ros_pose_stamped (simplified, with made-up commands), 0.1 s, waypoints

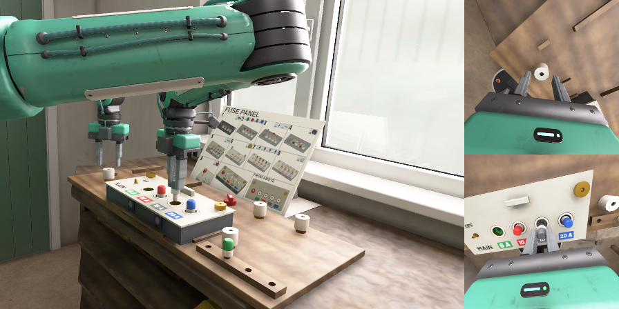R 516 -128 894, 0 0 -100, -1 -100 0, 19. L 530 246 859, -1 0 -100, 71 -70 -1, 45. Base. Camera 40 -778 1145, 69 69 -21, 71 -70 8
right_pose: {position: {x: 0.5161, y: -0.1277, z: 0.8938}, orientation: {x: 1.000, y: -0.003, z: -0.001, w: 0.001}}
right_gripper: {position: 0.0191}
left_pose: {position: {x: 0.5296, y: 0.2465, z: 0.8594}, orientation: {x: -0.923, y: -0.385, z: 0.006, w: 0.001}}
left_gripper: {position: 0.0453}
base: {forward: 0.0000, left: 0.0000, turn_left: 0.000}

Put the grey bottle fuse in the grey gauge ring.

right_pose: {position: {x: 0.5159, y: -0.1278, z: 0.8907}, orientation: {x: 1.000, y: 0.002, z: -0.003, w: 0.001}}
right_gripper: {position: 0.0004}
left_pose: {position: {x: 0.5292, y: 0.2459, z: 0.8598}, orientation: {x: -0.923, y: -0.384, z: 0.005, w: 0.003}}
